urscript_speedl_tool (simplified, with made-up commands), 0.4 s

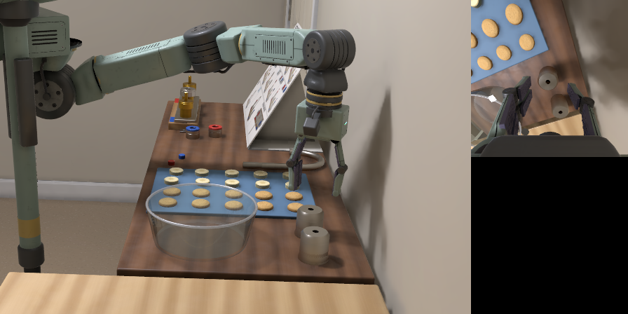R 169 455 1186, 0 100 0, 93 0 -37, 66. Base. Camera 558, 2 33 94, 100 -5 0

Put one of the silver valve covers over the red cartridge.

speedl(in_tool([-0.001, 0.002, 0.007, 0.00, 0.00, 0.00]), a=5)
rq_move(115)
set_base([0.000, 0.000, 0.000])
